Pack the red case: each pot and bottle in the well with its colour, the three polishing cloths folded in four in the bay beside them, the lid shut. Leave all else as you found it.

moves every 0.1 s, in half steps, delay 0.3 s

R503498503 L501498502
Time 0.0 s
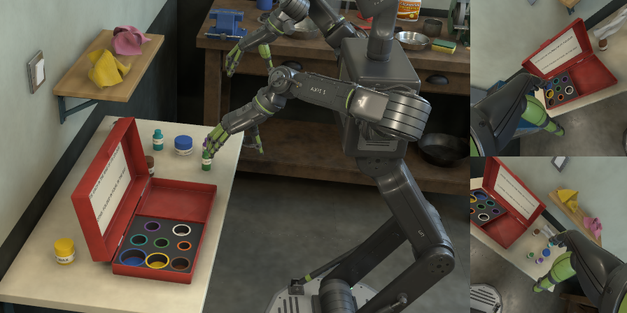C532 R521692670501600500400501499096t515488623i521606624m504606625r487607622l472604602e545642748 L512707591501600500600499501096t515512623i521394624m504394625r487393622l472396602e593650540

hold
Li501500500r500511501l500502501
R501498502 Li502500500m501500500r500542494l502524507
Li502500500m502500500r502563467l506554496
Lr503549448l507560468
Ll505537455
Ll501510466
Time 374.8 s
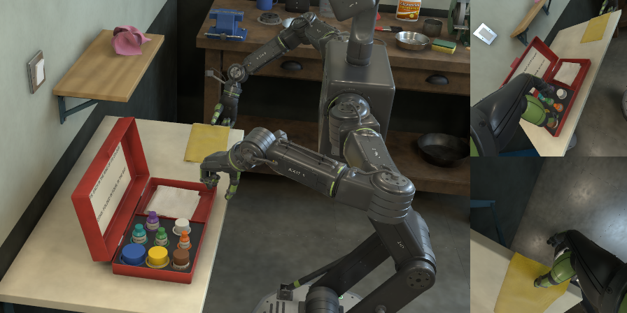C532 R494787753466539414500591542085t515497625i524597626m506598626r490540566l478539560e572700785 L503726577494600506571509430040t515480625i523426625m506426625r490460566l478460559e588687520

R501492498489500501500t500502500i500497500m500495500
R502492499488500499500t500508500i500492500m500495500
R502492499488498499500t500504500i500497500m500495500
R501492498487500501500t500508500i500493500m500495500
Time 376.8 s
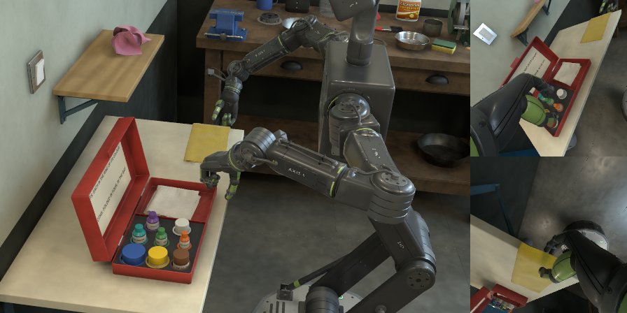C532 R495779752467516407499598517034t515521625i523571625m506571625r490540566l478539560e573702784 L503726577494600506571509430040t515480625i523426625m506426625r490460566l478460559e588687520

Rr500500501l500500501
hold
hold
Rt500502500
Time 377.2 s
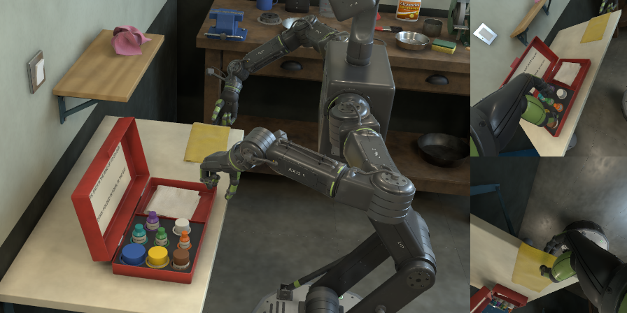C532 R494779752467516407499598517029t515525624i524569625m506569625r490540566l478539559e573702784 L503726577494600506571509430040t515480625i523426625m506426625r490460566l478460559e588687520

Rt501509498i500496499m500497499r500500498l501500499
Rt500503500i500499500m500499500r500500499l501500500
Rt500509498i500496499m500496499r500500498l500500499
Rt500499501i500501501m500500501r500500501l500500501
Rt500506499i500497500m500496500r500500499l500500499
R501498498t500496501i500502501m500501501r500500501l500500501
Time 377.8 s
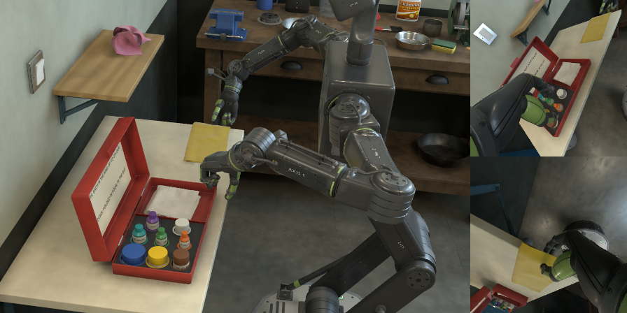C532 R494779752467516407499598517025t516529623i524568625m506569624r490540565l479539559e573702784 L503726577494600506571509430040t515480625i523426625m506426625r490460566l478460559e588687520

Rt500505499i500497499m500497499r500500499l500500499
R501498498t500497501i500500501m501500500r500500501l500500501
Rt500505499i500496499m500496499r500500499l500500499
R501498498t501512496i499493498m500493498r500500497l501501498
Rt500499501i500499500m500501501r500500501l501500501
Rt500503500i500498500m500499500r500501500l501500500
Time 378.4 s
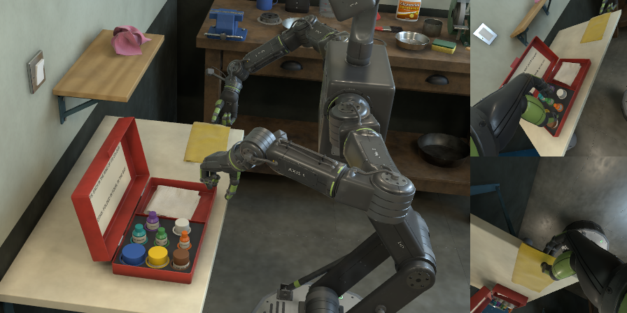C532 R494779752467516407499598517019t516532623i524566625m506566624r490540565l478539559e573702784 L503726577494600506571509430040t515480625i523426625m506426625r490460566l478460559e588687520

Rt499494502i500503501m500501501r500500502l500500502
Rt499495502i500501501m500500501
hold
hold
